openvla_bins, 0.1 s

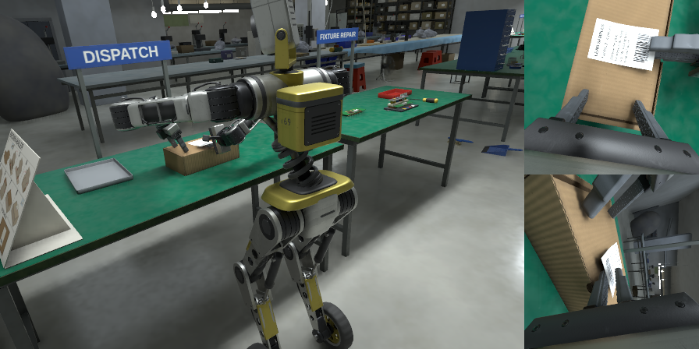R -229 -135 1463, -62 6 78, -27 -95 -14, 14. L -342 -115 1439, 34 70 63, 68 28 -68, 79. Base. Camera 552, -4 -92 -40

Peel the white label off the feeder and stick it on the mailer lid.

128 128 128 128 128 128 32 128 128 128 128 128 128 183 128 128 128
